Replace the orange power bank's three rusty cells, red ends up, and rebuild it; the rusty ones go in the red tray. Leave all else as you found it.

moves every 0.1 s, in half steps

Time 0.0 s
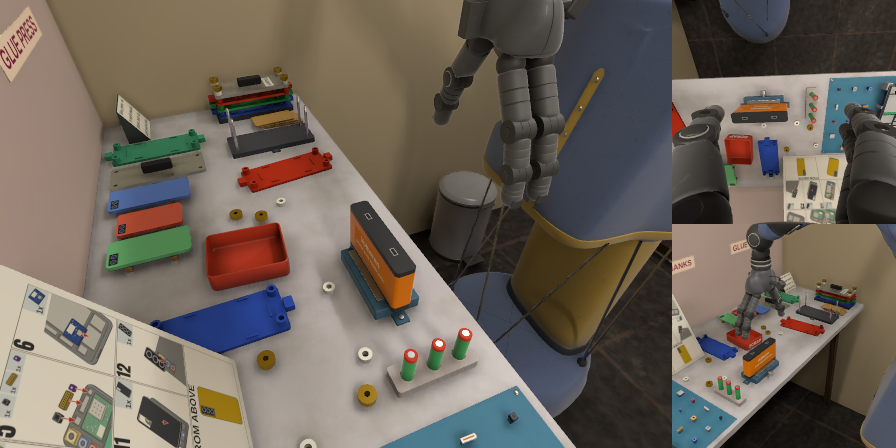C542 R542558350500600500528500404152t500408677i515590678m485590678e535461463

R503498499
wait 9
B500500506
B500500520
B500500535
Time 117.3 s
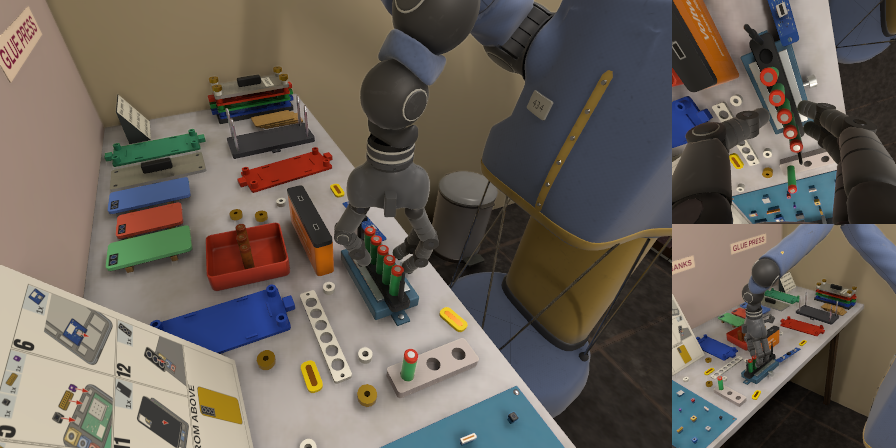C542 R517611356501600500600499498042t500469676i515528678m485539678e502487460

Rt500507500i500497500
Rt500505500i500496500
hold
hold
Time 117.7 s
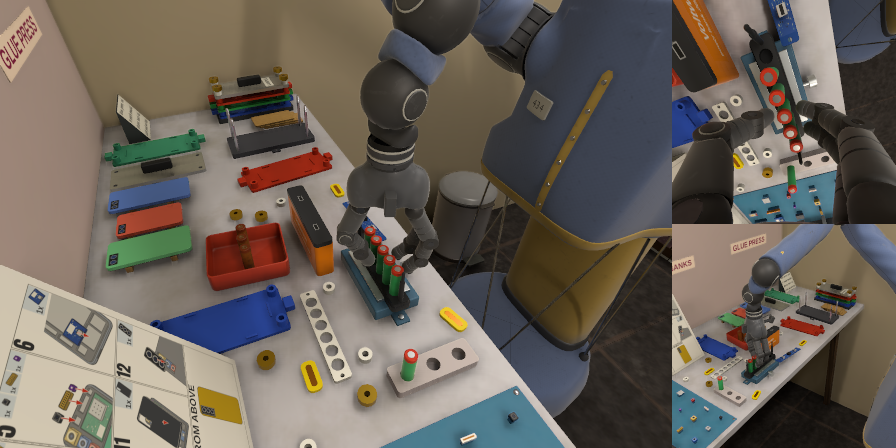C542 R517611356501600500600499498033t500476676i515525678m485539678e502487460

R503486499
R503472499
R503448499e518474509
R505432493e527466509
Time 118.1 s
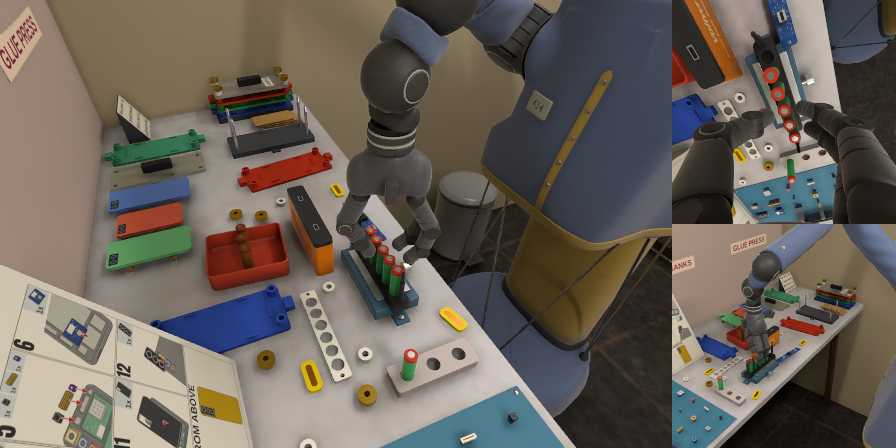C542 R517604356501600500600499498033t500476676i515524678m485539678e504484461

R508426469e533468487
R510434442e536476458
R513454415e540488428
R515472398e541500409
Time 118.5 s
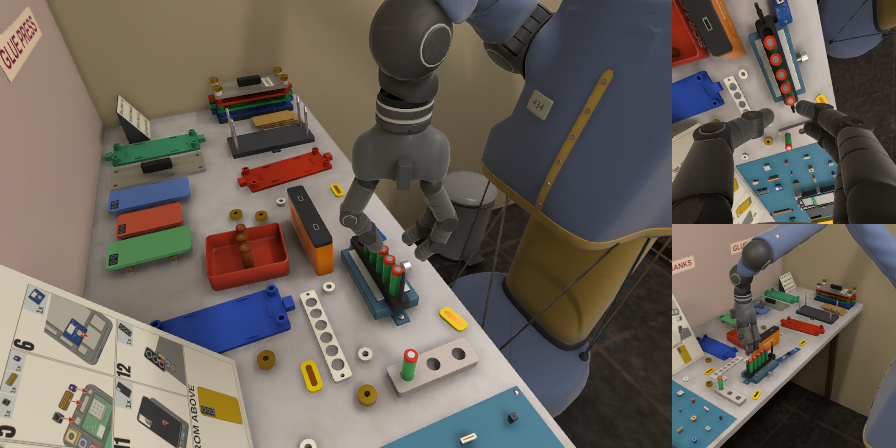C542 R519592343501600500600499498033t500476676i515524678m485539678e512478454

R517492393e539514402
R517502393499500502500
R517522399
R516540405
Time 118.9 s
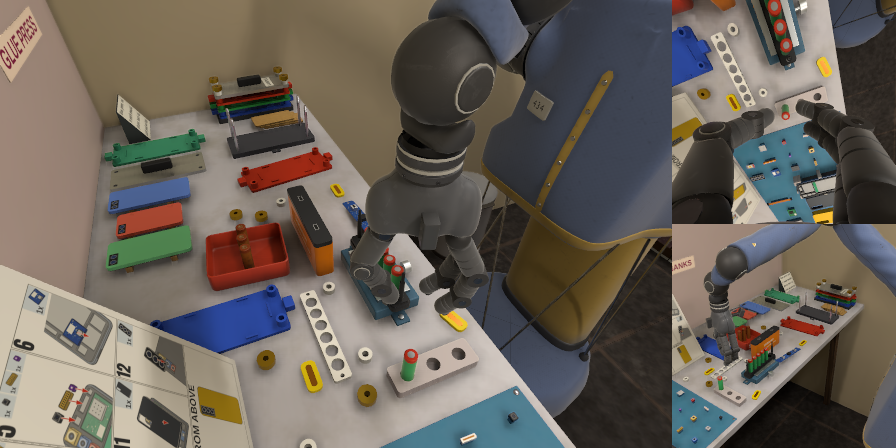C542 R522595321501600501600499498033t500476676i515524678m485539678e520482433

R513558430
R508562458
R503552482
R502534494e492518488
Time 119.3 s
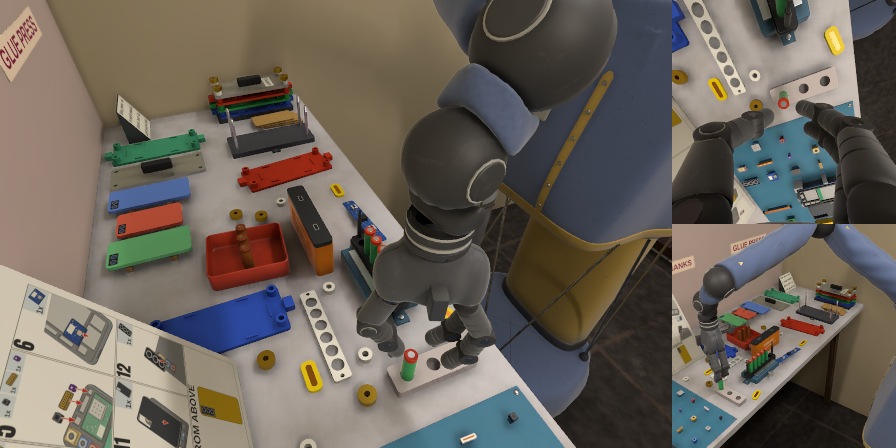C542 R523606312501600501600499498033t500476676i515524678m485539678e521490422

R502516501e497506497
R504502501499500502500e496504499
Re496506499
R502498501
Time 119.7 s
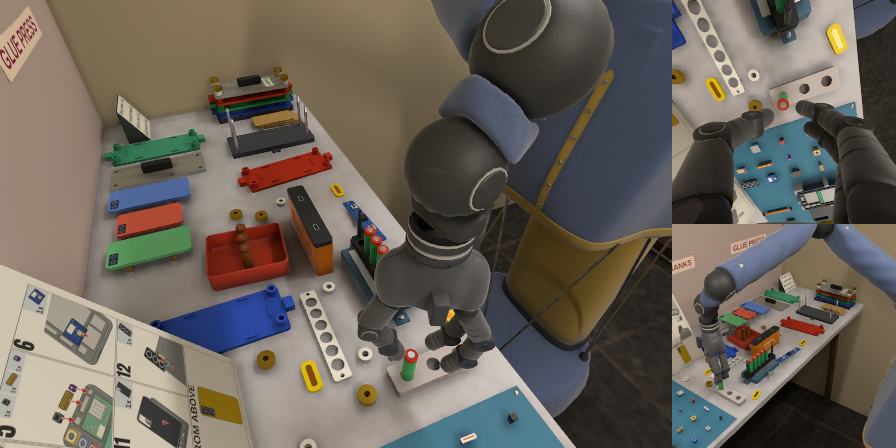C542 R523608312500600500600500498033t500476676i515524678m485539678e521491421

hold
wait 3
R501498503
hold
hold
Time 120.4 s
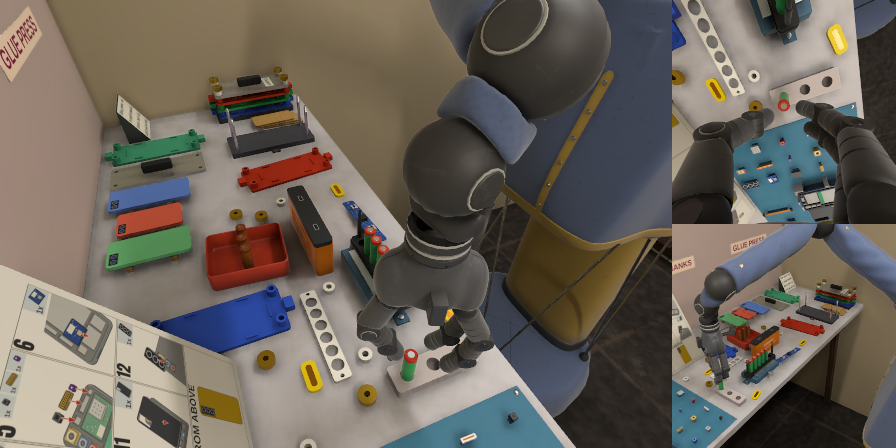C542 R523608313500600500600500498033t500476676i515524678m485539678e521491421

hold
R502506501
R501518503
R503530503
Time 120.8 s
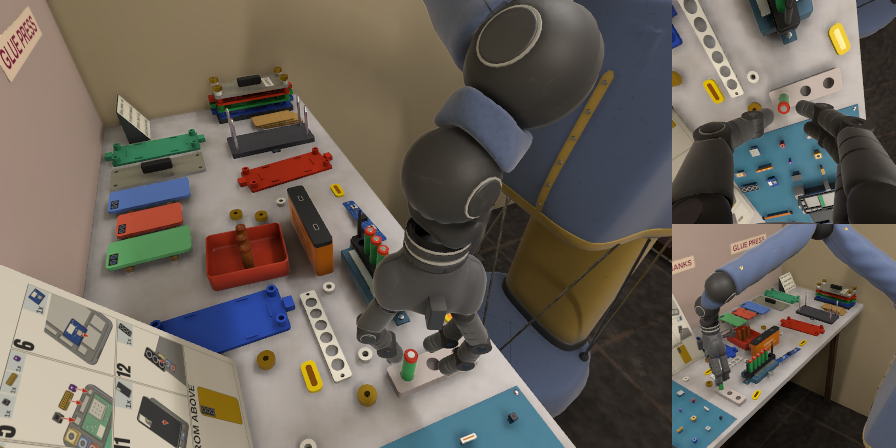C542 R523610313500600501600500498033t500476676i515524678m485539678e520492421

R502534501
R502532501
R502524501
R502510501
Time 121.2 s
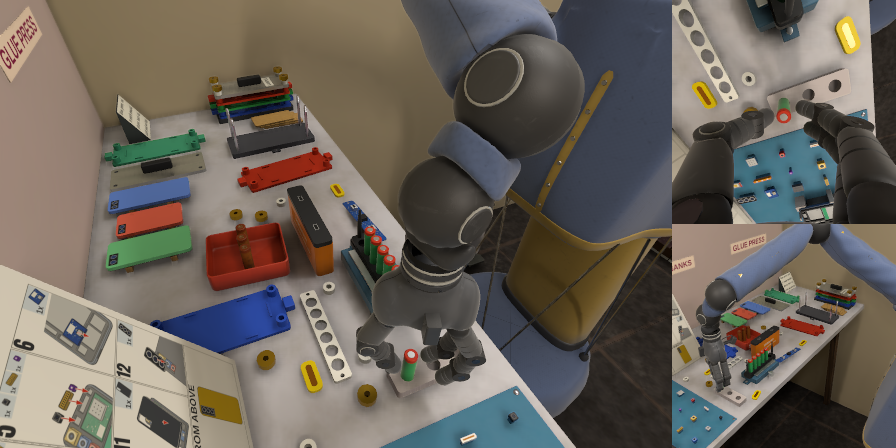C542 R523617313500600501600500498033t500476676i515524678m485539678e518496420

hold
hold
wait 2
Rt500506500i500488500
hold
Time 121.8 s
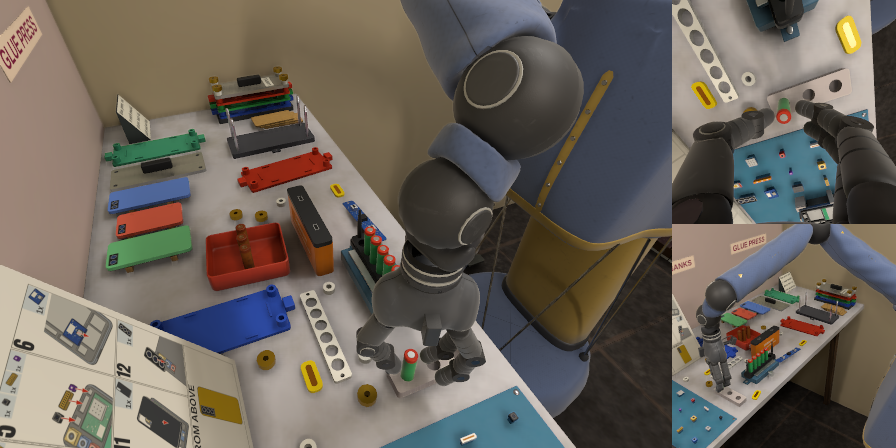C542 R523617313500600500600500498031t500477676i515522678m485539678e517496420

hold
hold
Rt500503500i500494499
Rt500505500i500492499
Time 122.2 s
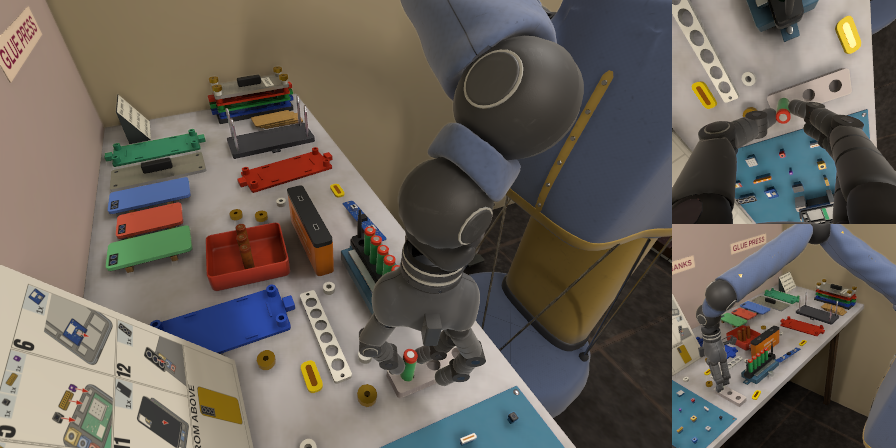C542 R523617313500600500600500498024t500480677i515515679m485539678e518496420

Rt500507500i500491498
Rt500507499i500490497
Rt500508498i500489496
Rt500508496i500488494
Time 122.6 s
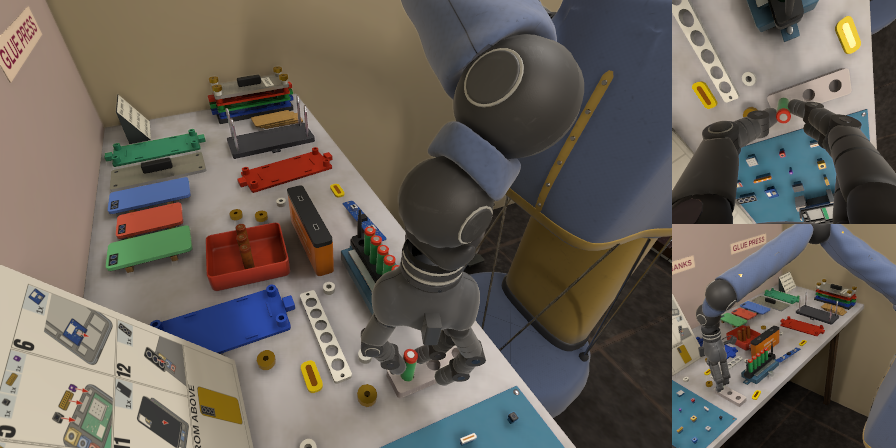C542 R523617313500600500600500498022t500482678i515514679m485539678e518496420

hold
hold
R502488501
R502476501
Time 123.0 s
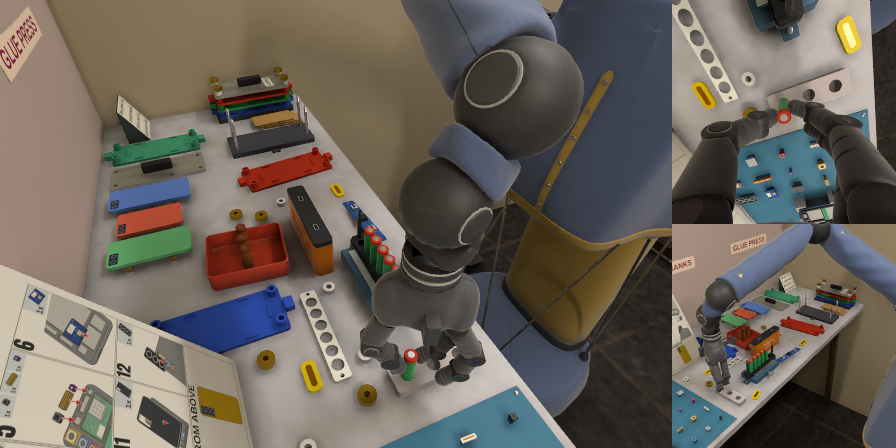C542 R523616313500600500600500498022t500482677i515514679m485539678e518496420

R502456501
R502442501e518470509
R501420507e524458516
R500404515e526450528
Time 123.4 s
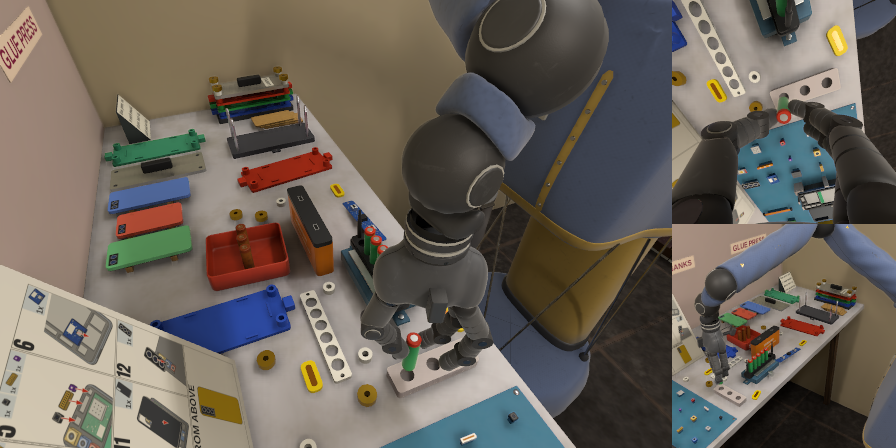C542 R523605313500600500600500498022t500482677i515514679m485539678e521489423

R496400533e518448542
R492408553500500500500e509448558
R485424574
R482444592
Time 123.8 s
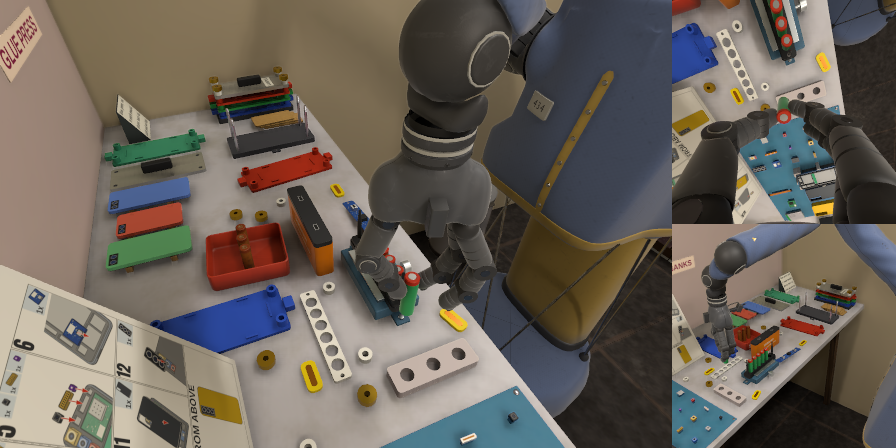C542 R521586324500600500600500498021t500482677i515514679m485539678e523478436

R479470601
R478486608e466482596
R479496610e467486599
R479498610e469490600
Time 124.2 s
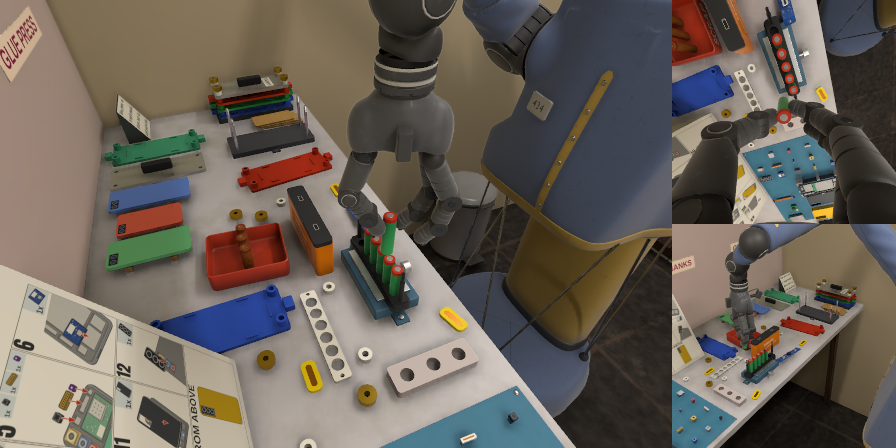C542 R516582345500600499600500498021t500482677i515514679m485539678e516473457

R480504608e468496595
R480512604e470502591
R483524590e471510579
R486538572e472518558
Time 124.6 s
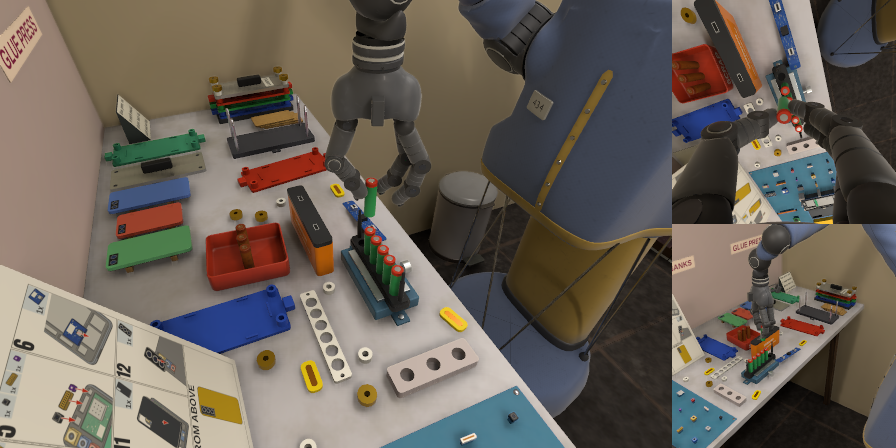C542 R512585367500600499600500498021t500482677i515514679m485539678e510473477

R494552541e472524527
R500562515
R502566501
R501562498
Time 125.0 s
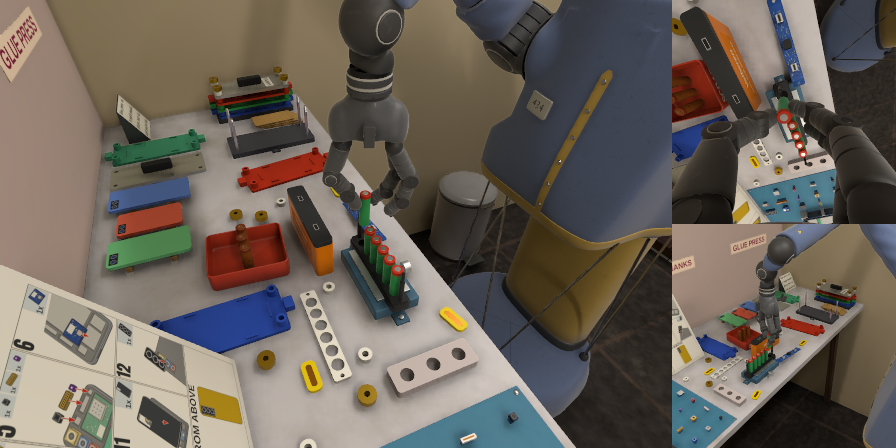C542 R510597373500600500600500498021t500482677i515514679m485539678e504479480

R502550501
R504532501
R504514500
hold
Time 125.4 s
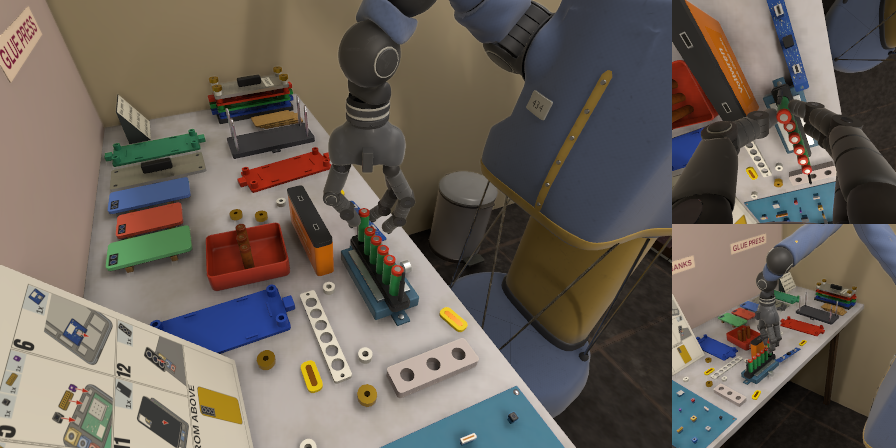C542 R510606373500600500600500498021t500482677i515514679m485539678e501483478

R503498497
hold
hold
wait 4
R503496497
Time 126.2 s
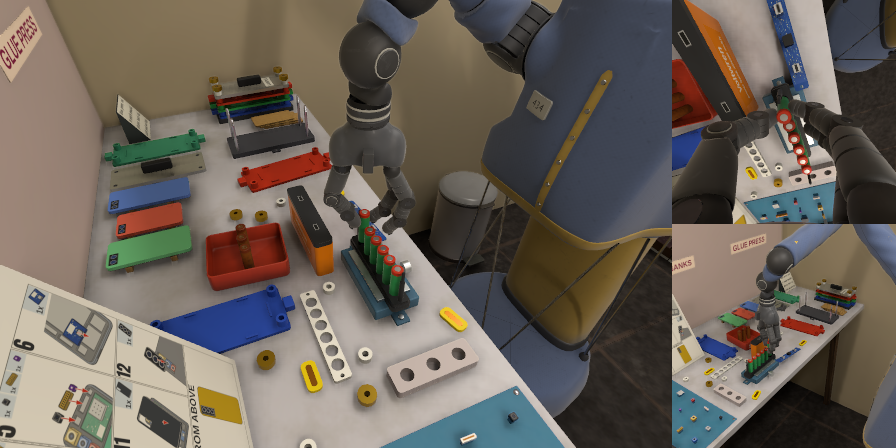C542 R510606373500600500600500498021t500482677i515514679m485539678e500483478

hold
hold
hold
R501506498501500498500e498502495
R501512496e497506492
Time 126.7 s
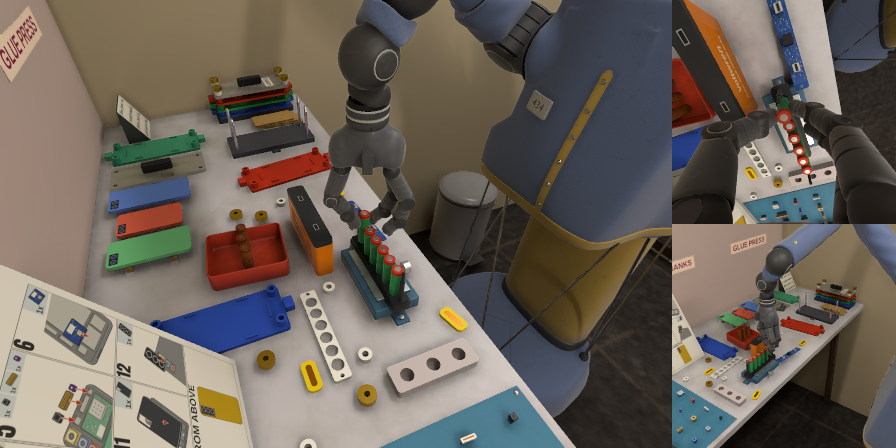C542 R510607372501600500600499498021t500482677i515514679m485539678e501483477

R501512496
R503510499
hold
R503504499t500499500i500497499
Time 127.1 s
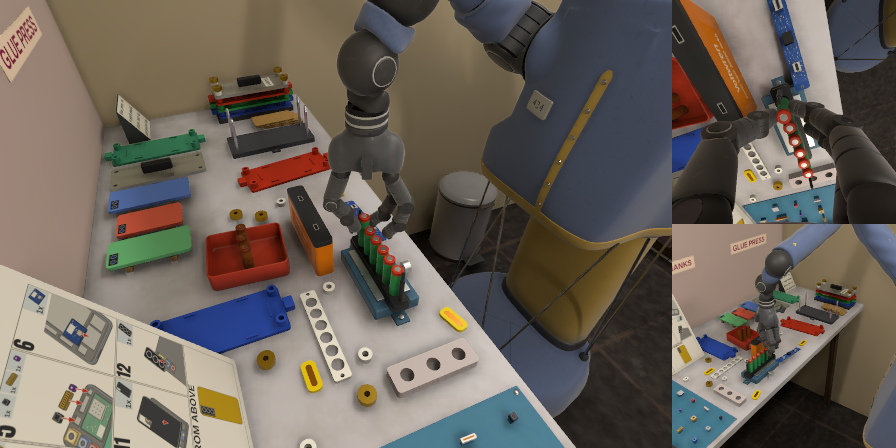C542 R510608372501600500600499498022t500482677i515514678m485539678e500484477

R503504499i500496499
Ri500495499
R503500499t500502499i500494499
R503492499t500504499i500493499
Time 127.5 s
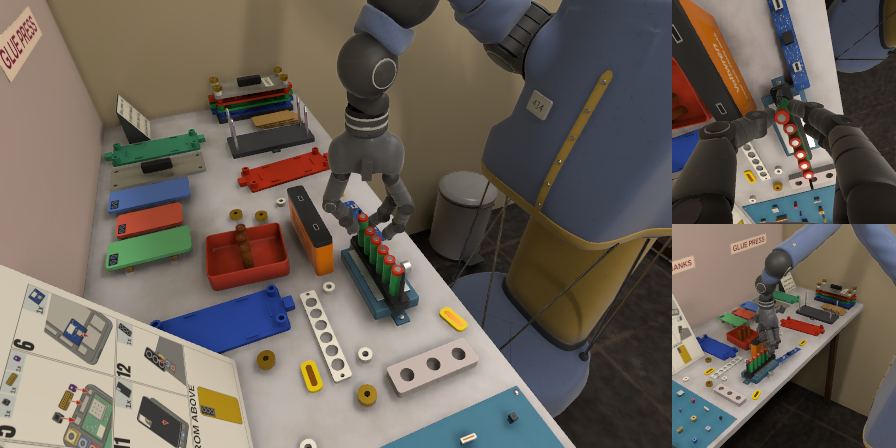C542 R510608372501600500600499498024t500480677i515513679m485539678e500484476

R503488499t500507498
R503488499
hold
hold
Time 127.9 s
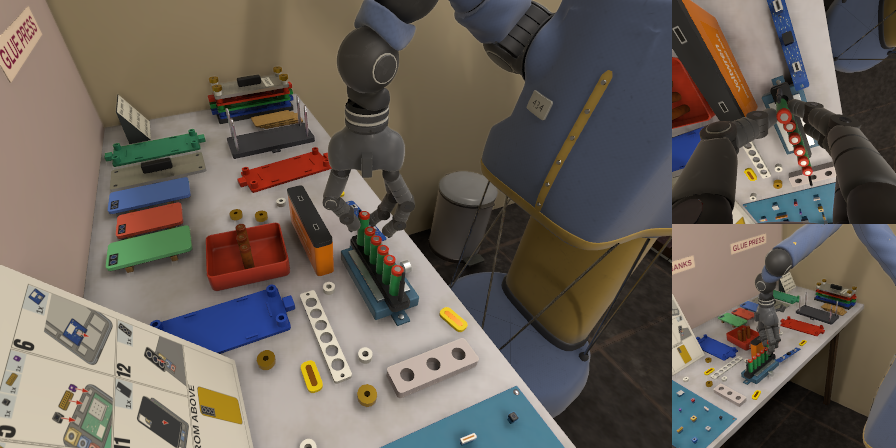C542 R510607372501600500600499498022t500481677i515514680m485539678e500483477

Rt500501500i500498498
Rt500502499i500497496
Ri500497495
R503498499503500499500t500504498i500494494
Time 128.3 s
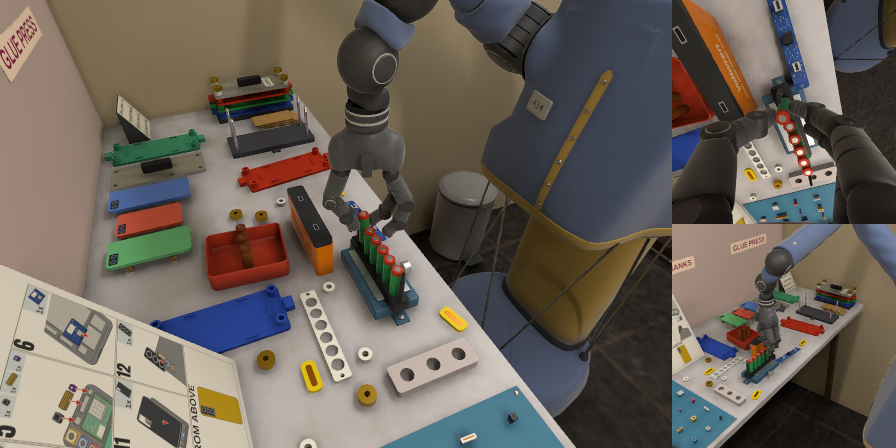C542 R510607372501600500600499498023t500481677i515515677m485539678e500483477

R503502497509500493500t500505498i500492496
R503506497513500488500t500506498i500490498
R501510496510500491500
R501510498
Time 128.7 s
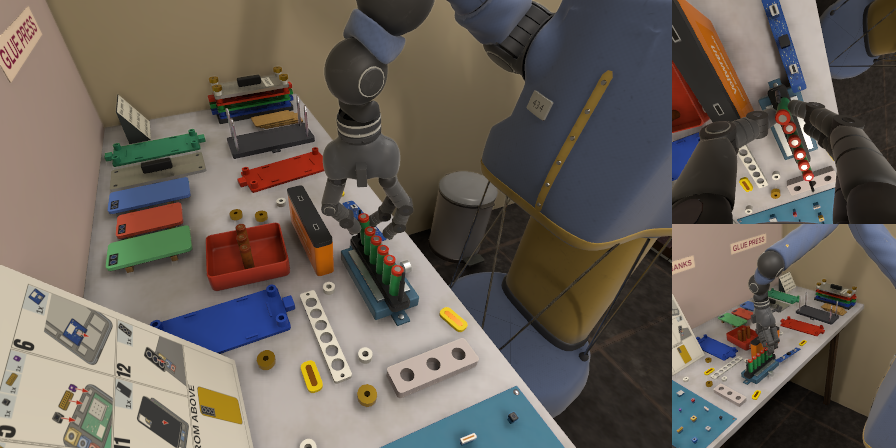C542 R510609372507600507600493498022t500481676i515514677m485539678e500485472

hold
hold
Rt500501500i500498501
Rt500502500i500497502
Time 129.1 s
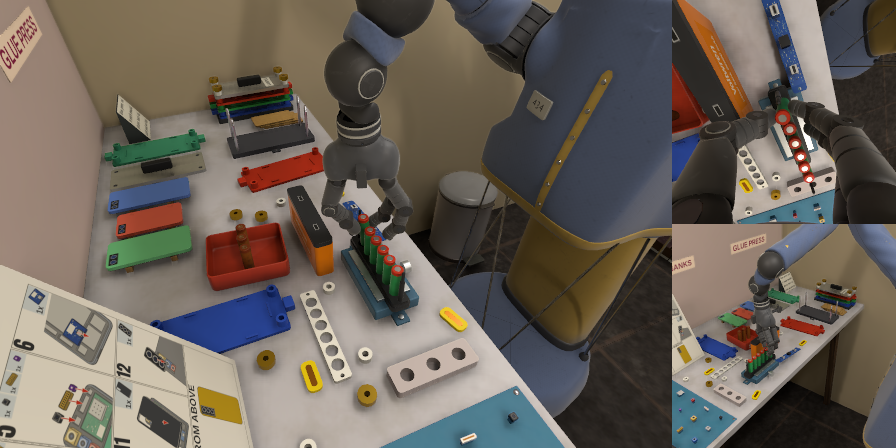C542 R510609372507600507600493498023t500481677i515514679m485539678e500485471

Rt500503500i500496502
R503494499t500504500i500494500
R504488500t500505499i500492497
R504488500t500506498i500491494
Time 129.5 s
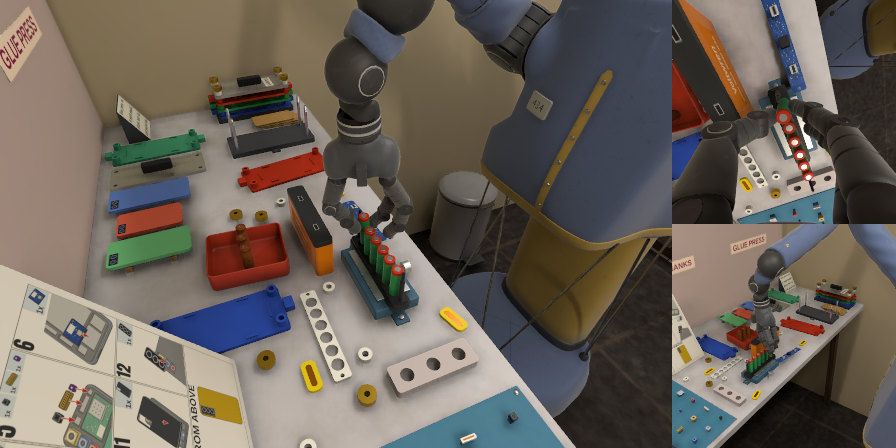C542 R511608372507600507600493498022t500481678i515514680m485539678e500485472

hold
hold
Rt500500499i500497498
Rt500500498i500495497
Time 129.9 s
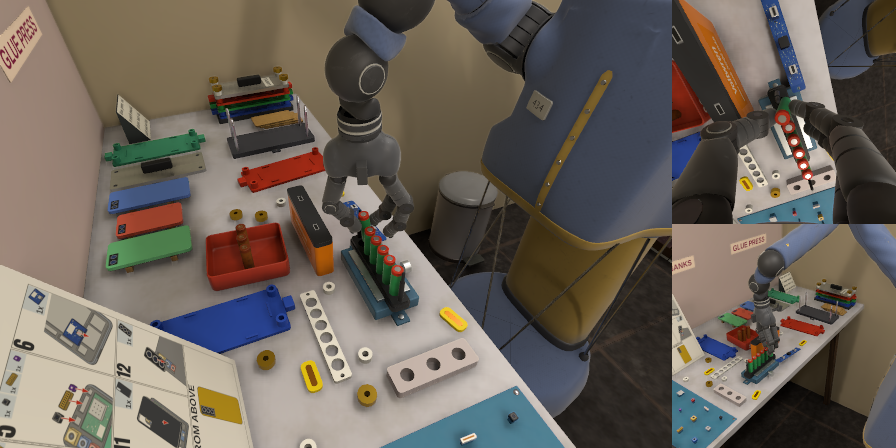C542 R511608372507600507600493498023t500481677i515515679m485539678e501484472

Rt500501498i500493497
R503498499499500502500t500503498i500491497
R503500499496500511500t500505498i500490497
R504502500492500520500t500507499i500490497
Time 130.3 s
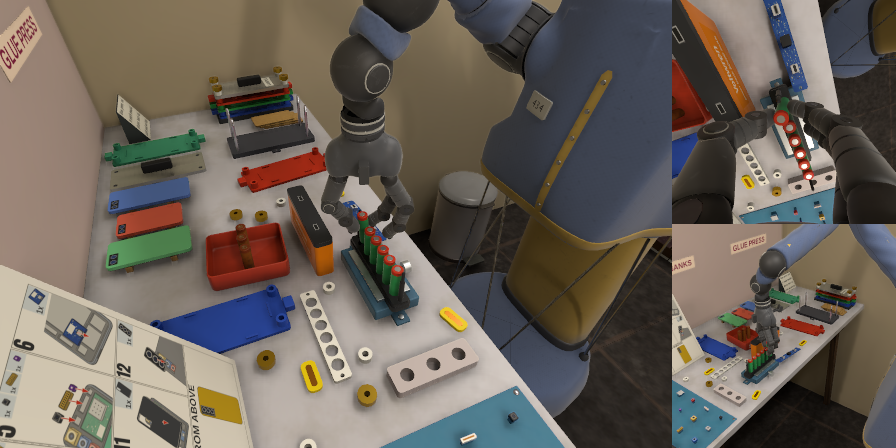C542 R510608372502600505600498498023t500480676i515513678m485539678e501484472

R506502500489500522500
R506502500491500518500
R502506501e504496501
R503508499
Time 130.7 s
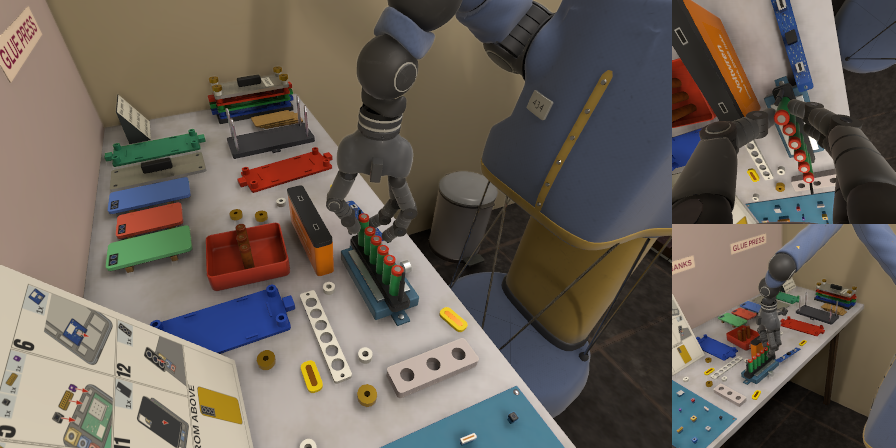C542 R511609372492600500600508498022t500481677i515514679m485539678e502482474

Rt500502499i500498499
R503502499t500503499
Rt500504499i500496498
Rt500505499i500494497
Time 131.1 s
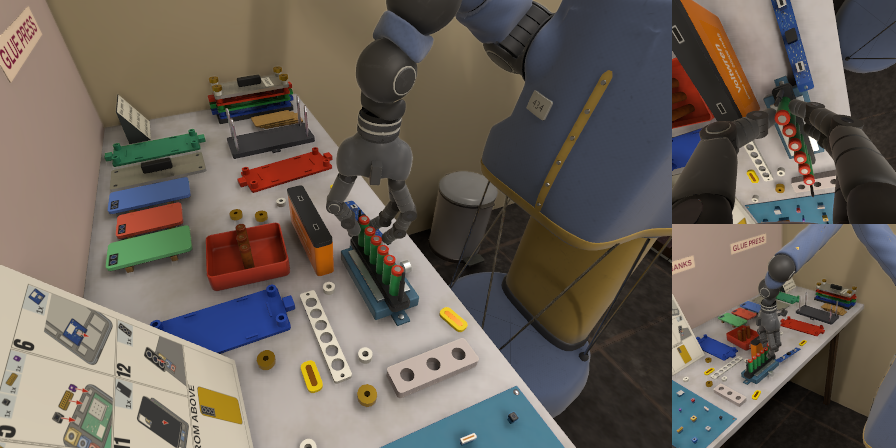C542 R511610372492600500600508498023t500481677i515515679m485539678e502482474

Rt500505498i500492496
R503500499t500506498i500490496
R503506499
R503508499
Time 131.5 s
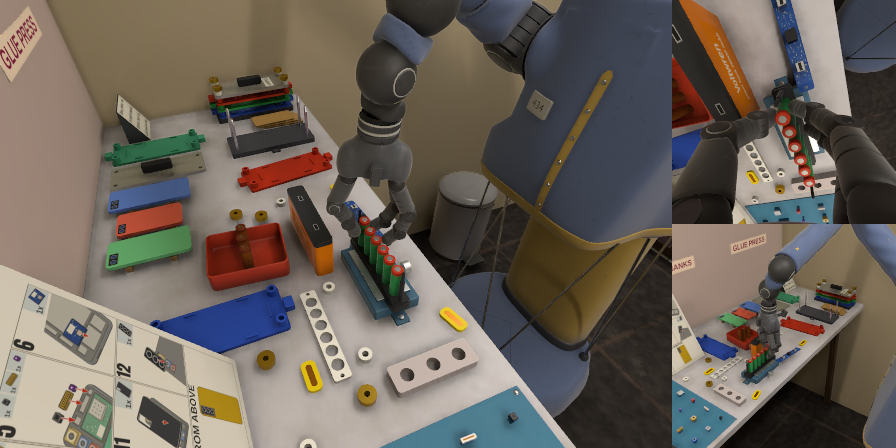C542 R511611372492600500600508498022t500482677i515515678m485539678e502482473

R503508499
hold
hold
Rt500500499i500497500
Ri500496500
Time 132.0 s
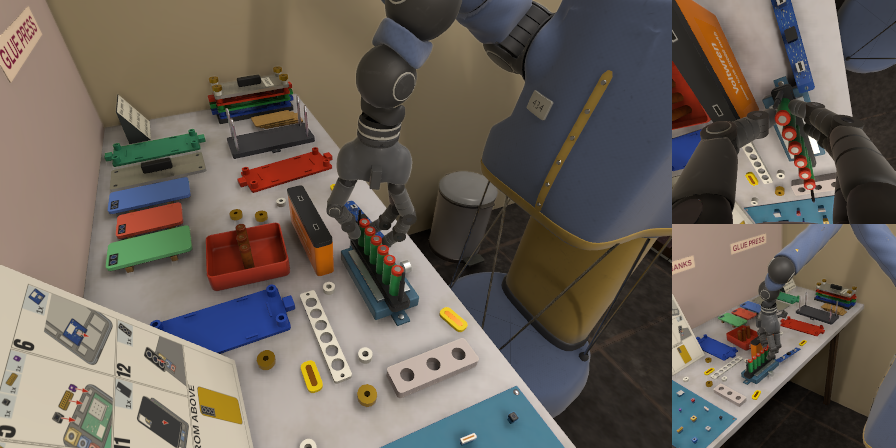C542 R511612372492600500600508498023t500481677i515515678m485539678e501483473

Rt500493500i500507500
Rt500489500i500513499
Rt500489500i500511498
Rt500498500i500508499
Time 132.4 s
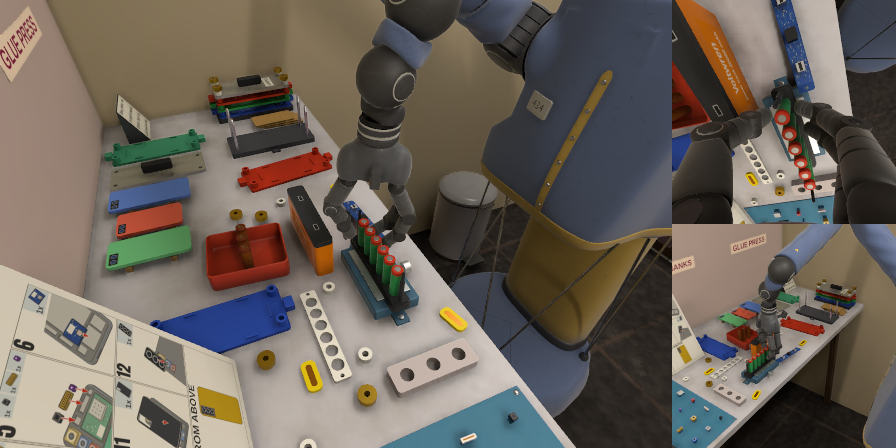C542 R511612372492600500600508498038t500471677i515524678m485539678e501483473

Rt500504500i500501500
Ri500499501
Rt500503500
Rt500502500
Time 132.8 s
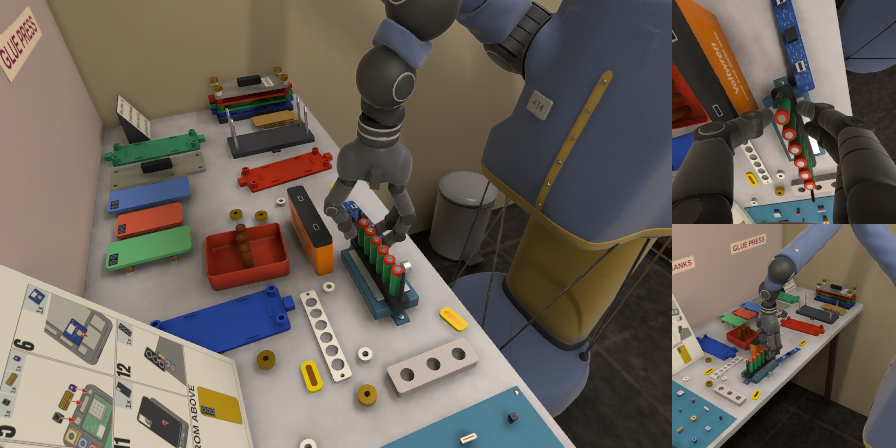C542 R511612372492600500600508498034t500476677i515525678m485539678e501483473

Ri500499500
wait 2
R503488499t500484493i500513487m500499487
R503472499t500487487i500510482m500496482
R503450499t500492483i500507485m500495485
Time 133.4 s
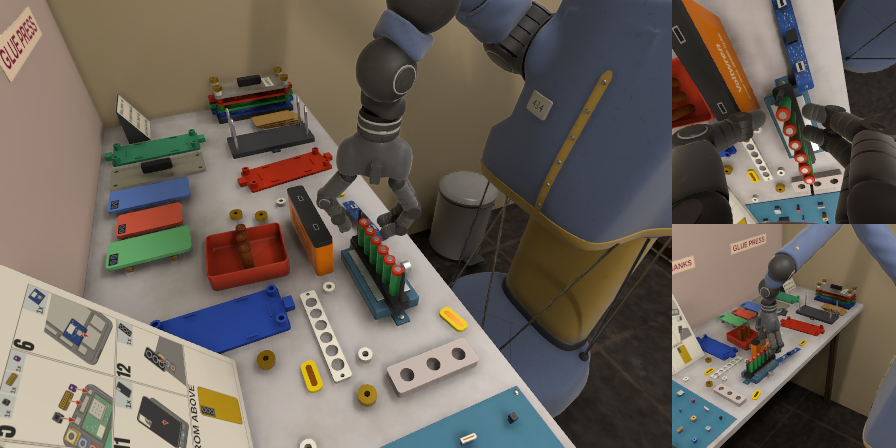C542 R511609372492600500600508498046t500465667i515532664m485534663e502482474

R503432499t500502489i500496494m500492494
R500430494500498500500i500493499m500492499e527466513
R496434483500494500500t500503499i500494500m500495500
R485452457501488498500t500505500m500497500
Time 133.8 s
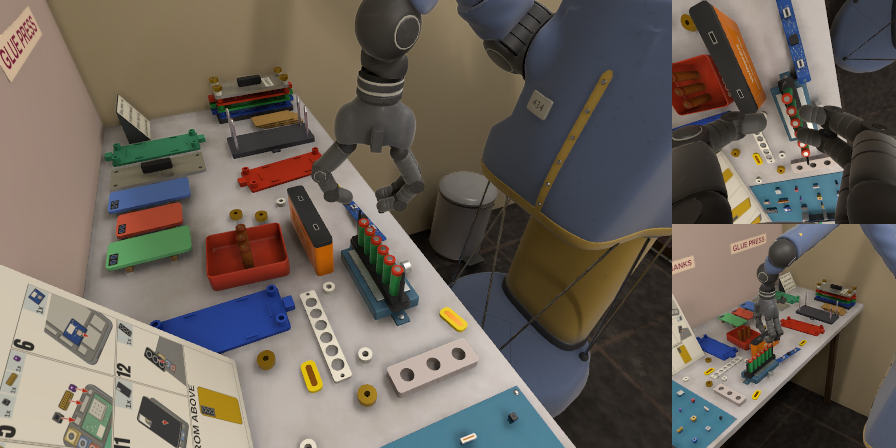C542 R510595370492600499600508501035t500468659i515526661m485527660e508475476

R472466431501482496500t500497502i500498499m500498499
R462482412501478496500t500505497i500494497m500493497
R459492404501476496500t500503498i500498499m500498499e515512415
R458506401501476496500t500508497i500497499m500497499e516518407
